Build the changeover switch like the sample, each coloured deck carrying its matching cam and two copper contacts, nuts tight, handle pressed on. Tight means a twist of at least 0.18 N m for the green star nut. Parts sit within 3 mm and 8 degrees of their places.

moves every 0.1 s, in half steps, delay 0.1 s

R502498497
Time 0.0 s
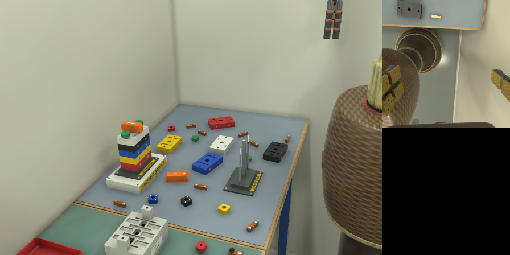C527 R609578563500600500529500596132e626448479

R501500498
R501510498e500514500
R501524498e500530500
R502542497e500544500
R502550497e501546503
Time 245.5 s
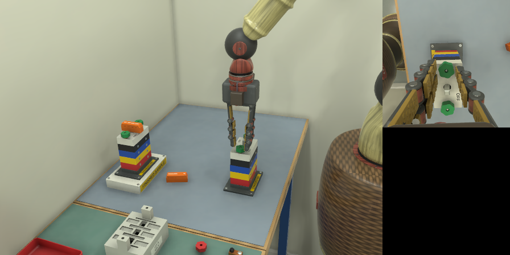C527 R529633488500600500403500526030e601489476

R503498502498374499500
R502496501497374501500
R502498501499382502500
R502508501499422502500
R504520500500466500488
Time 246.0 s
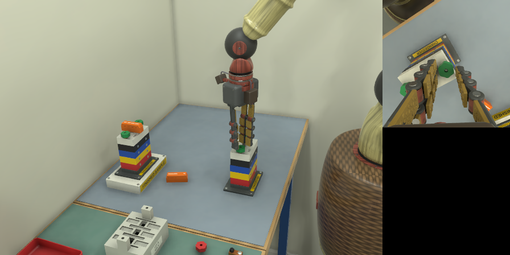C527 R529633488500600500429500429030e601489476

R503518502500492500500
R502506501500496500500
hold
hold
hold
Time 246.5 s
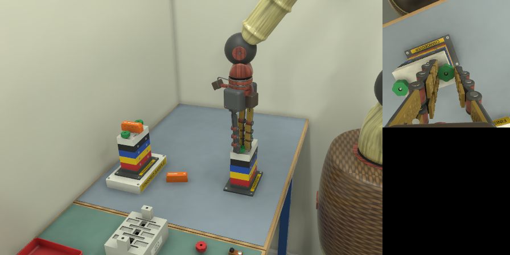C527 R529636488501600500435500424023e599490476

hold
hold
R504496500500500500493
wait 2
R503498502500548500500
R503498502500596500500
R503498502500624500504
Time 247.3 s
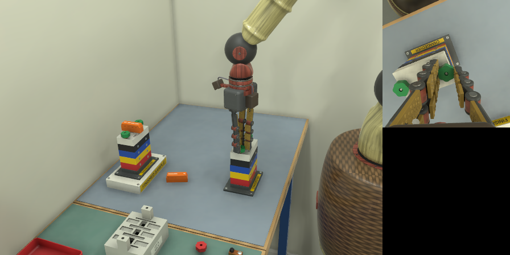C527 R529636488501600500421500438023e599490476

R504498500500626500500
R504498500500626500500
R504498500500626500500
R503498502501626498500
R503498502501626498500
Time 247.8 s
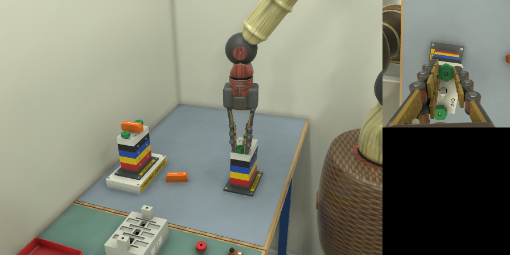C527 R529637488500600499408500540023e599490476

R503498502501626498500
R503498502500626500500
R504498500500626500500
R504498500501626498500
R504498500501626498500
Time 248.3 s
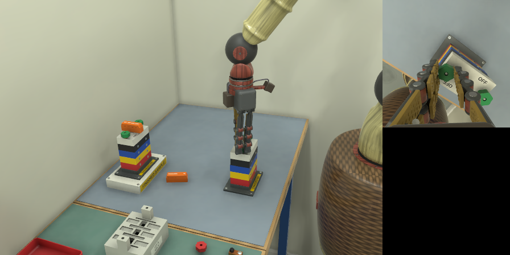C527 R529637488500600500493500600023e599490476

R504498500500626500500
R504498500500626500500
R504498500500626500500
R504498500500626500500
R504498500500628500500
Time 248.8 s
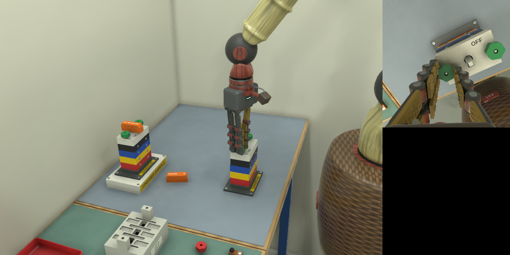C527 R529637488500600500579500562023e599490476

R504498500500628500500
R504498500501626498500
R504498500501626498500
R504498500500626500500
R504498500500626500500
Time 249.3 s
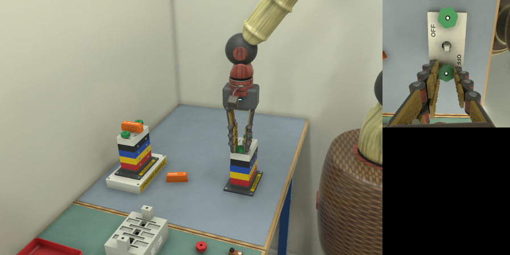C527 R529637488500600500586500449023e599490476

R504498500500618500510
R504498500500580500507
R504496500500538500500
R504486500
R502474501500492500500
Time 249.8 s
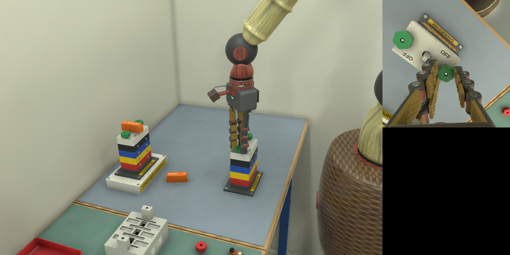C527 R529637488500600500533500406030e599490476

R501476503500450500500
R501488503500406500500
R502496501500380500500
R502498501500374500500
R502496501498374499500
